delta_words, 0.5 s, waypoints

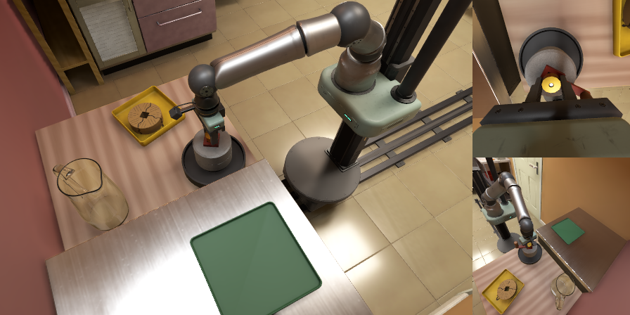R -80 786 581, 0 100 1, -48 -1 88, 35. Base. Camera 944, 0 84 54, 100 0 0

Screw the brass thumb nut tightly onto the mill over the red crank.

R right 1 up 1 near 1 cw 3 open 13 B500500500
